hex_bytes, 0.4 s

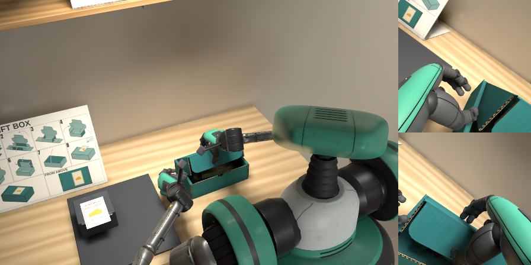R 1 909 1050, -10 97 22, -41 -24 88, 54, tips 15 12 124, 24 81 126, 7 81 125, -10 40 65, -22 39 59. L -112 971 1012, 37 49 79, 92 -8 -39, 30, tips 20 -25 124, 24 -70 125, 6 -70 125, -10 -40 66, -22 -39 59. Base. Camera 1912, -2 61 79, 100 4 0

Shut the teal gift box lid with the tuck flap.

8038058218197F47FD94C80880D7FF80080080080080080080080C80F800800800800800800800800800A8E7CC80C7FB800800800800800800800800800800800800800800800
